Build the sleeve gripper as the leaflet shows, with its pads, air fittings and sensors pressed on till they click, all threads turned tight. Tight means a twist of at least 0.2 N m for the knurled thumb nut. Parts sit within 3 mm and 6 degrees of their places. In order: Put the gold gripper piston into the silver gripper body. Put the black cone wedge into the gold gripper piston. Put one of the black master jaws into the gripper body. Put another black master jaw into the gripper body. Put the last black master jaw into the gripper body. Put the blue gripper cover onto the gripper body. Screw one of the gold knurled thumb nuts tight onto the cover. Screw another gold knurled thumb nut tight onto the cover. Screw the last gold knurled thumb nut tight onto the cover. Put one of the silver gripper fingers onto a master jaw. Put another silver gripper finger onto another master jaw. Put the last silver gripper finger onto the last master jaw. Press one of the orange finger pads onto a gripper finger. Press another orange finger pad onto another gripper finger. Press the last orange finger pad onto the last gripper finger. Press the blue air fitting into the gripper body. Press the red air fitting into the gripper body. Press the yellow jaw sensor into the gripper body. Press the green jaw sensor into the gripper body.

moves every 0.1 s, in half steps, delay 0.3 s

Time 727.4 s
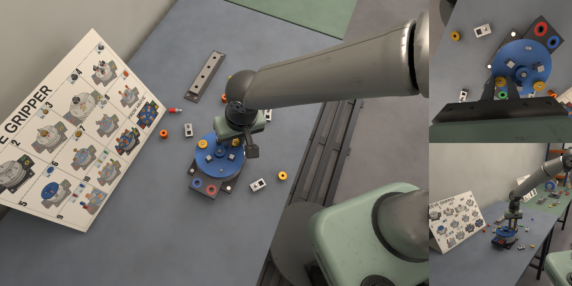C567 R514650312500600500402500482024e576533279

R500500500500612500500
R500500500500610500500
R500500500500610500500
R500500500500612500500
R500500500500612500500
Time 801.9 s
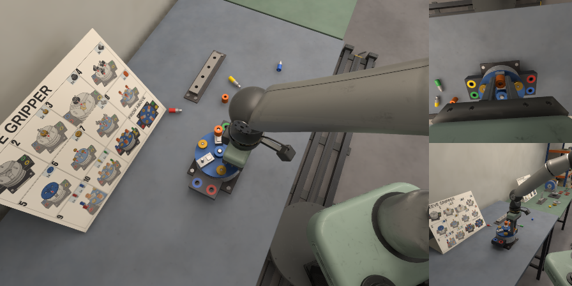C567 R516645299500600499456499410021e578530266

R500528500500500498500
R500520500
R500508500
R500496500
R500494500
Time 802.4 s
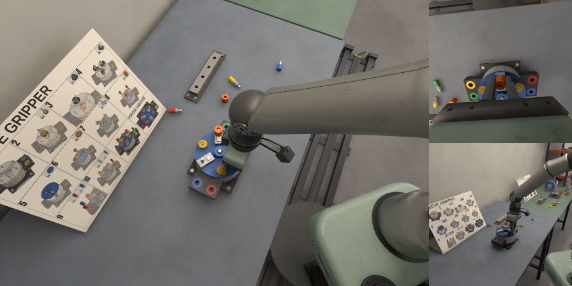C567 R515647299500600500456500410021e577530266

hold
hold
hold
R500500500500500500510
R500500500500500500507
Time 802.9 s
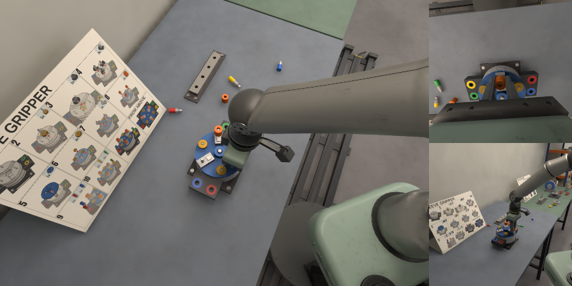C567 R515646299500600500456500410021e577530266

hold
hold
hold
hold
R500474500e514494491
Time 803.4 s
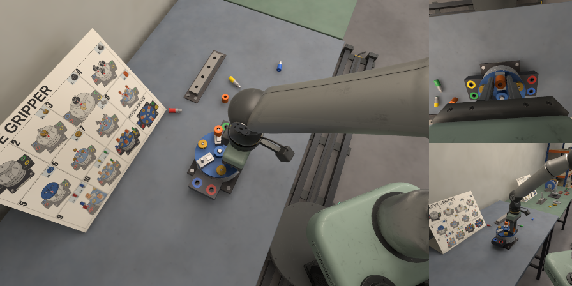C567 R515646299500600500456500410028e577530266

R500452500500500500472e527488489
R500454498
R500472500500500500500
R500486500
hold
hold
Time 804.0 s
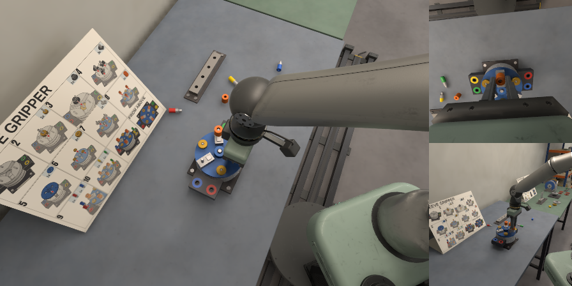C567 R515638299500600500456500410021e581528265

hold
R498504502
R498508502
R498510500
R500510500
R500514500
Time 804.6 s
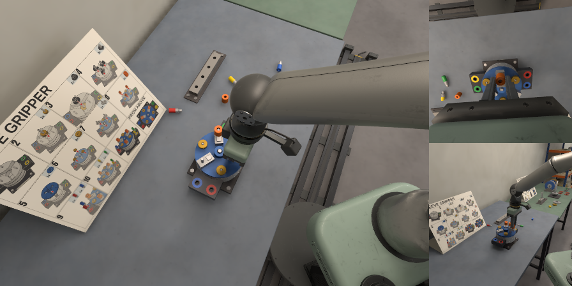C567 R515637299500600500456500410021e582528265

R500518500
R500520500
R500518500
R500510500
hold
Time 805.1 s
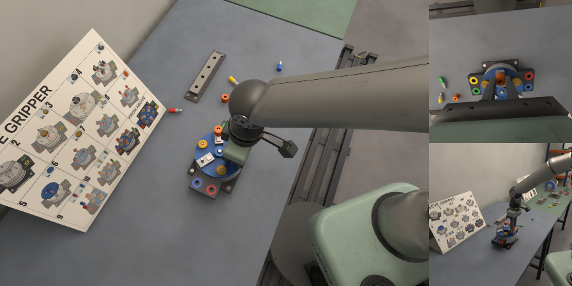C567 R515641299500600500456500410021e580529265

hold
R500502500500500500510
R500502500500500500507
hold
hold
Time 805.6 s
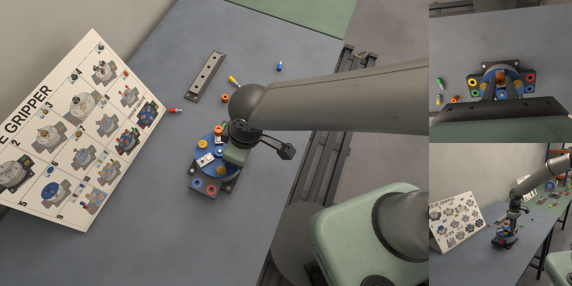C567 R515643299500600500456500410021e579530265

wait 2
R500478500
R498456508500496500504
R495450544500482500500
R491456586500466500500
R488478612500456500500
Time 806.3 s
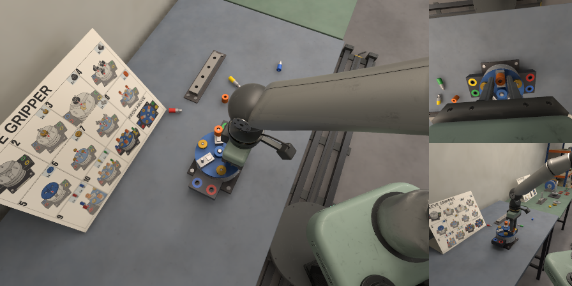C567 R515642299500600500456500410028e580529265

R488502622500450500505
R485522624500446500500e449536559
R486532620502444500500
R487544616502442500500
R490556612500444502500
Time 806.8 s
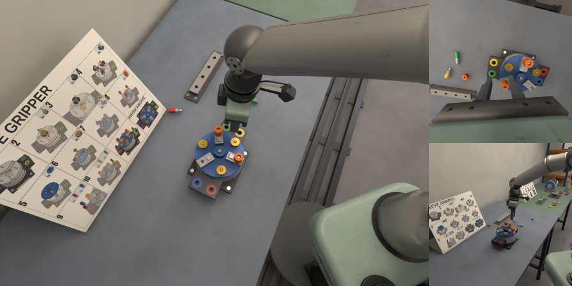C567 R513633323500600500487500401037e576532275

R491574596500448502500
R491586576502454500500
R493578545502466500500
R496560520502478502500
R499532504
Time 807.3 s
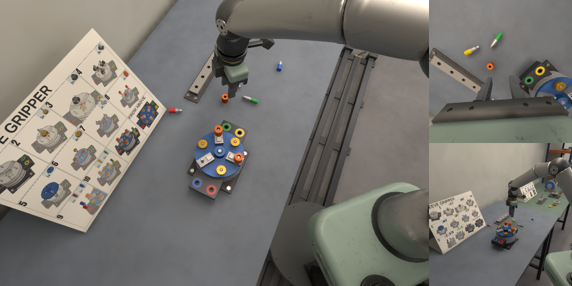C567 R510647354500600499539499408037e565546296

hold
hold
hold
R498520500
R498542500e483520505
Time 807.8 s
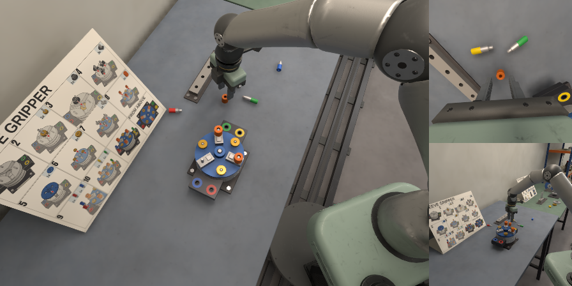C567 R510661360500600500555500417037e562553304

R500548500
R500538500
R500520500
R500508500
hold
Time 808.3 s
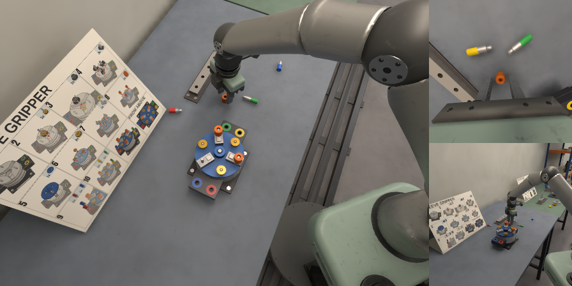C567 R509668360500600500555500417037e559557305

R500500500500498500463
hold
hold
hold
hold
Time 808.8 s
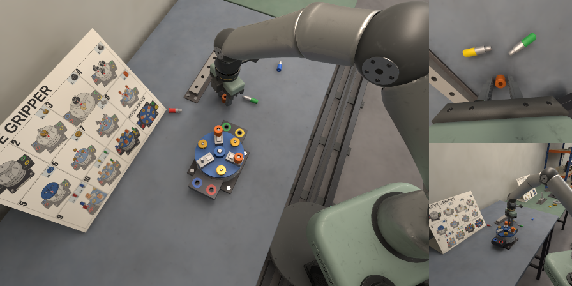C567 R509670360500600500556500417022e558558306

hold
R500476500
R500450498
R497420485
R492402470
R488398449
R483408431
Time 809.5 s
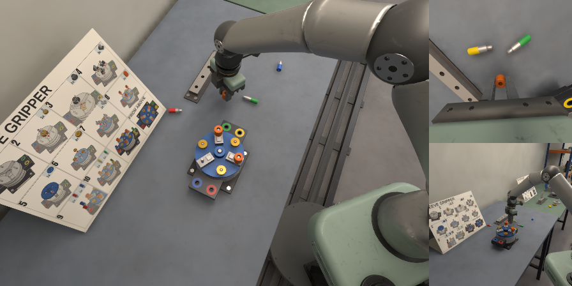C567 R509663359500600500556500417021e560555304

R477424414e517458436
R473438401
R473454393
R473464391
R471476388
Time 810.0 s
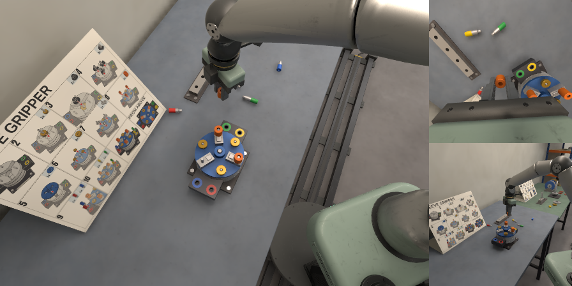C567 R504638341499600500556501417021e567542290

R470490386
R469506388
R474522397
R483536433
R491540472
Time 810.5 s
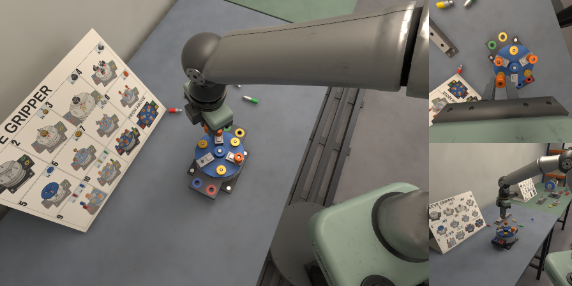C567 R496631310500600500556500417021e571535276

R497526493
R500508498500500500500
hold
hold
R500504500
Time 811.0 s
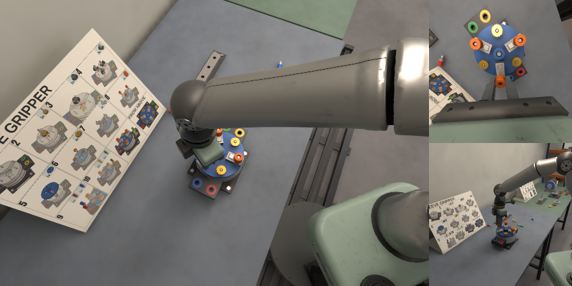C567 R493639298500600500556500417021e568536271

R500508500
R500510502
R500510502
R500516500
R500520500
R500520500
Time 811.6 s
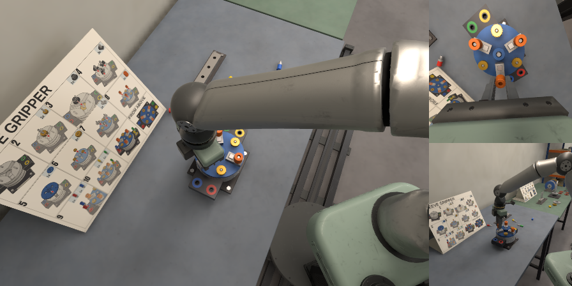C567 R493640298500600500556500417021e567537271

R500518500
Re491504494
R500504500
hold
hold
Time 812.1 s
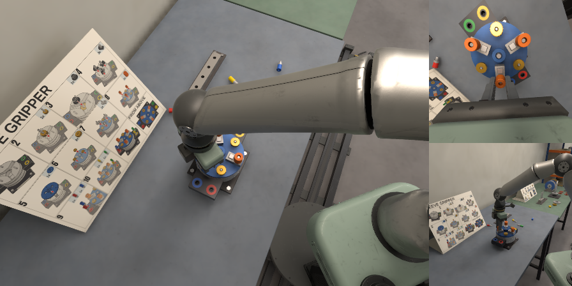C567 R493645298500600500556500417021e565538272

R500510500
R500518500
R500526500
R500530500
R500530500
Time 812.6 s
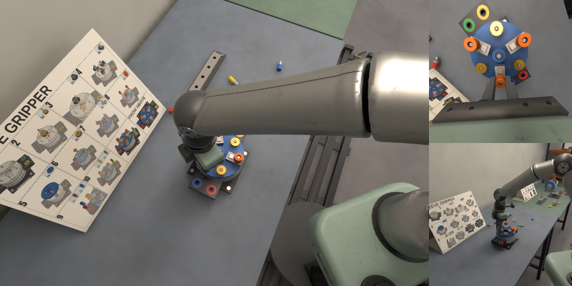C567 R493645298500600500556500417021e564538271

R500524500
R500510500
R500500500500500498500
R500498500
hold
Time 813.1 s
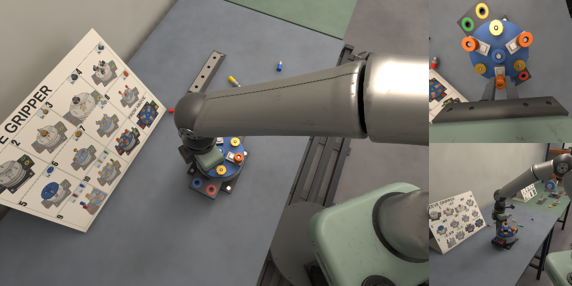C567 R493646298500600500556500417021e564539271

hold
R500500500500500500510
R500500500500500500507
hold
hold
hold
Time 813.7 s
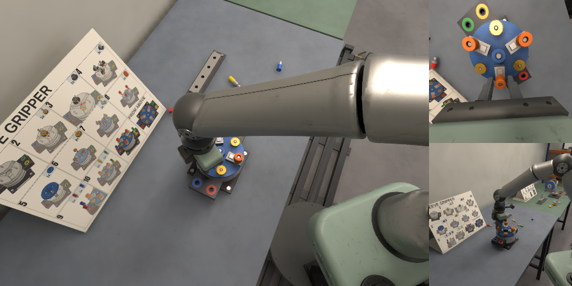C567 R493646298500600500556500417031e564539271

hold
R502478500
R505458507500504500500
R525452538500522500500
R547460571500542500503
R562474590500554500500
R566488597500560500500
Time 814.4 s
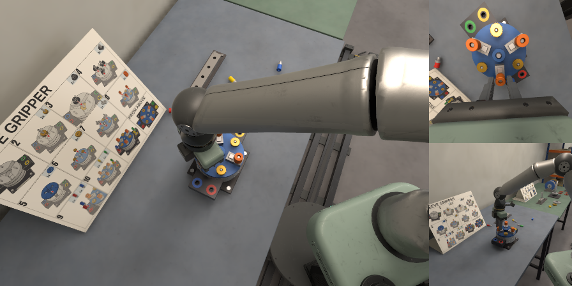C567 R493642298500600500555500416028e566537271

R566498599500566500500
R568502599500568500500
R566506599500570500500e500506522
R566508599500574500500
R566510599500574500500
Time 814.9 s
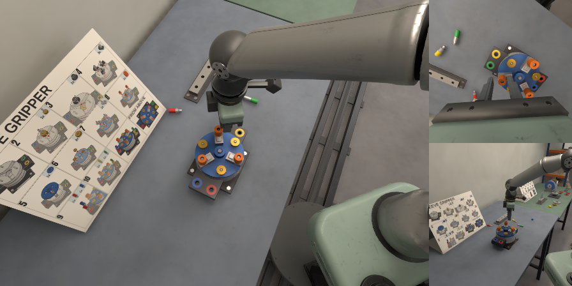C567 R509635322500600500506500400031e574533276

R567514601500574500503
R566518599500576500500
R564520597500576500500
R564524597500572500500
R564530597502570500500e475538552
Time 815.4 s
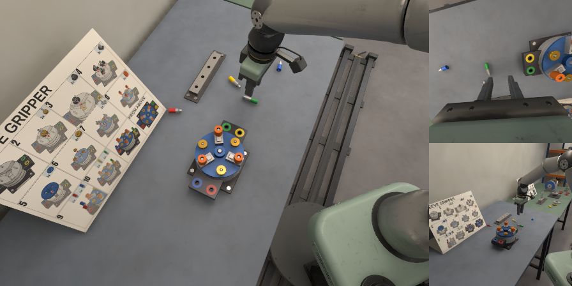C567 R528638350500600500439500420034e573536285

R563536594502568498500
R562542590500566498500
R556556585500560500500
R549566573502554500500
R531560547502540500500
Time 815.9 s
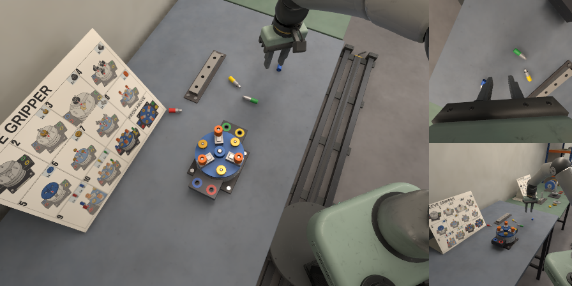C567 R547646376500600500402500479034e568545299

R516548524502524500500
R505526507502510500500
hold
hold
R500500500500500500500
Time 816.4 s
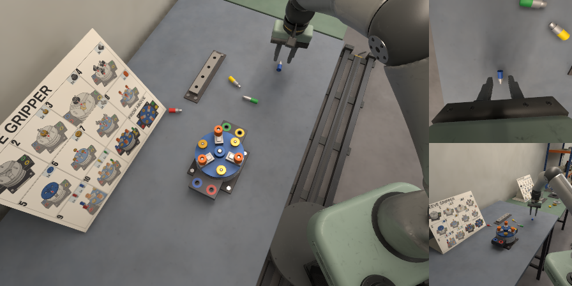C567 R558661393500600500403500523034e565558314

R500504500
R500520500
R500538500500502500500
R500542500
R498536500
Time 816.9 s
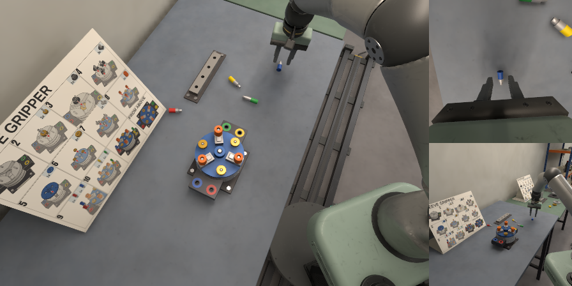C567 R558662393500600500403500524034e565559314

R498520500
R500508500
hold
R500500500500500500466
hold
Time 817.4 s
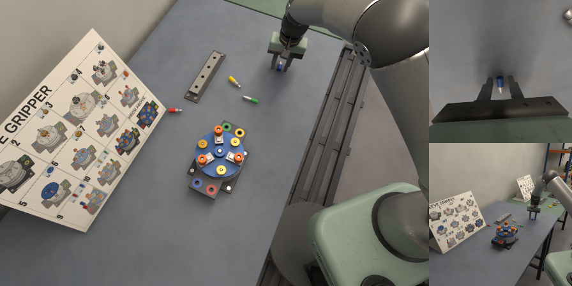C567 R558671393500600500403500525034e563563317

hold
hold
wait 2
R503474496500494500500
R504446489500486500500e509466475
R505418466500470500500e519442455
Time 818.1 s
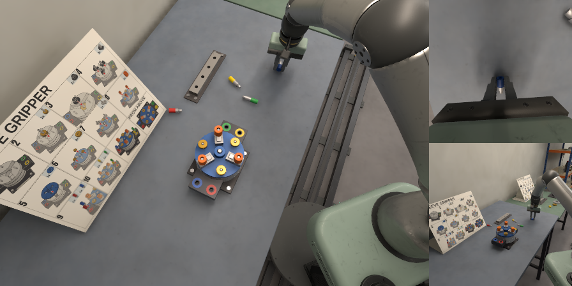C567 R558671393500600500403500525016e563563317

R500406441500452500500e531422437
R488406418498440500500
R472420405498434500500
R460436396498430498500
R453446391498426498500
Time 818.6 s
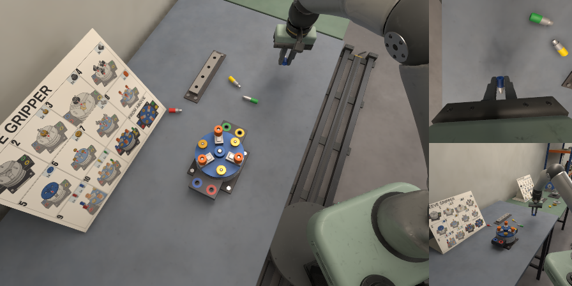C567 R558655385500600501400500502016e568551307

R447458387496422497500
R443466387495420495500
R441472388493420493500
R439478388492418488500
R439484388491418482500e489496461
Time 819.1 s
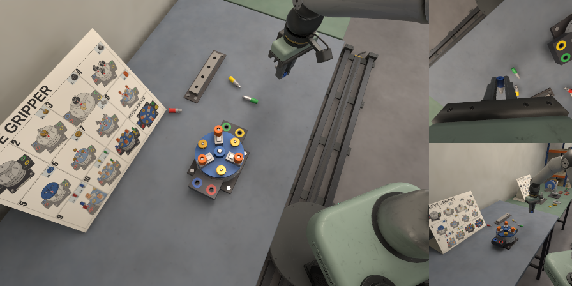C567 R547638357501600500421501438016e579533286

R438490392493418476500e473506464
R437496396496418469500e458514465
R439500398502420460500
R438502404510422451500
R436506412519426447500
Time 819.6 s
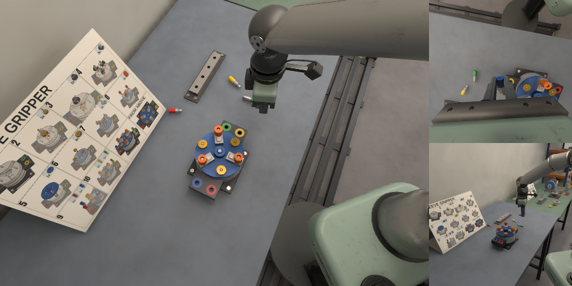C567 R530632326516599499489501401016e580530274

R435510420531430445500
R435514428542436445500
R433520438552440445500e410594398
R429528449559444449500e416612391
R428538461566448454500
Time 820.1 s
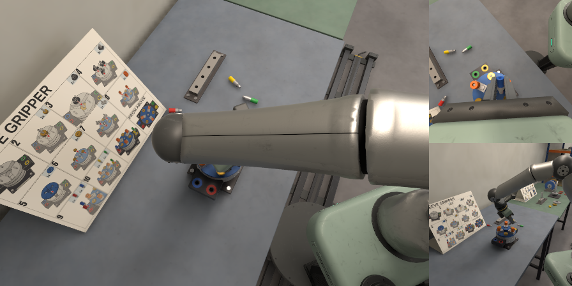C567 R512633301550579536559499419016e559541260

R435548479569454463500
R455550493552468476500
R475542503531482486500
R492524509515492495500
hold
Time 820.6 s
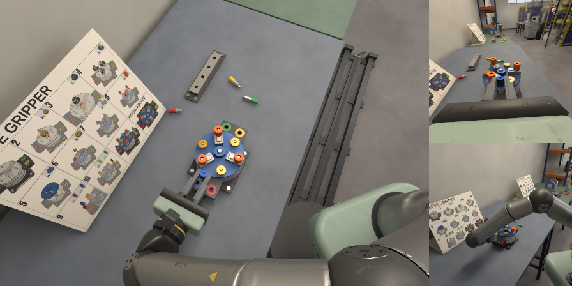C567 R493642288542518589591497458016e538572234

R502502502
hold
R500500502
hold
hold
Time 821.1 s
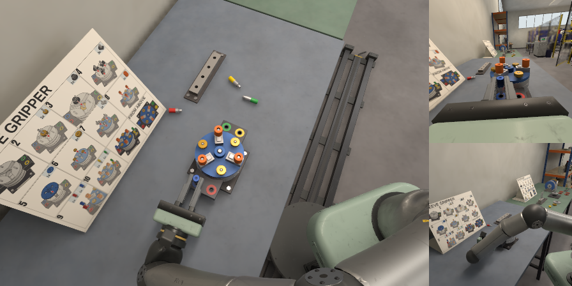C567 R490648288535502594594497465016e534583229

R500500502
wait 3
R500504498
R500510498
R500512500
R500512500
R500516500
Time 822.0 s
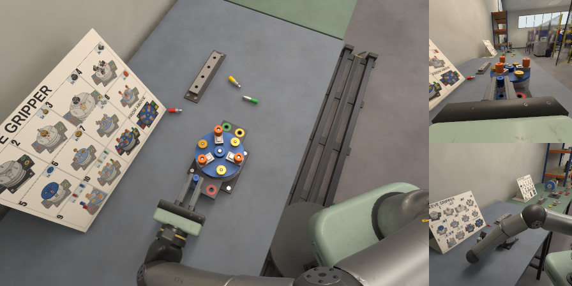C567 R490648288535502594594497465016e534583230

R500520500
R500514500
R500504500
hold
hold
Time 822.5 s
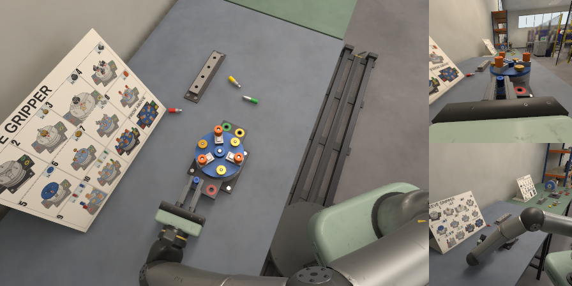C567 R490652288535502594594497465016e533586229

R500506500498500502500
R500510500495500503500
R500514500493500503500
R500518500494498501500
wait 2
R500510500496500499500
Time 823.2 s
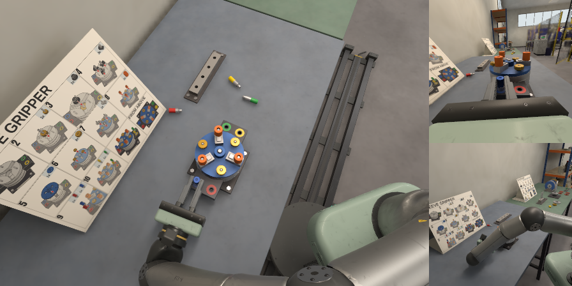C567 R490652288535504594594498465016e533586230

R500504500498500498500
R500502500
hold
hold
R500498500500500498500
R500496500502500498500
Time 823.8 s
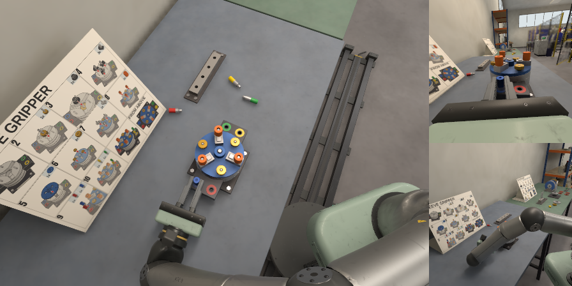C567 R490653288534503594594497466016e533586229

hold
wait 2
R500496500502500500510
R500496500502500500507
R500498500
hold
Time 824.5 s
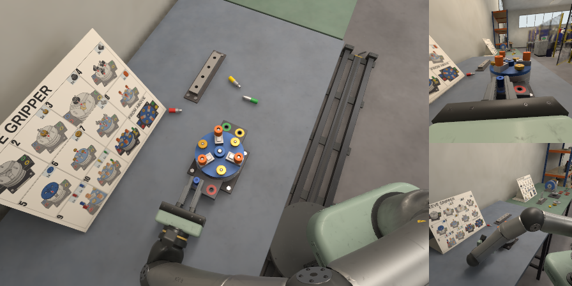C567 R490653288534503594594497466016e533586229

hold
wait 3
R500502498
hold
hold
hold
